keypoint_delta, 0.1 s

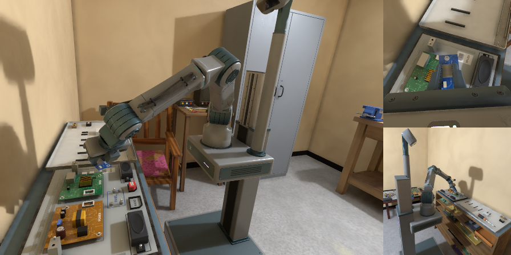R -262 311 591, -50 72 48, 69 -1 72, 19. Base. Camera 417, 3 30 95, 100 -9 0

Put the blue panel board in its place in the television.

R521500448539509531534509506 B500500500
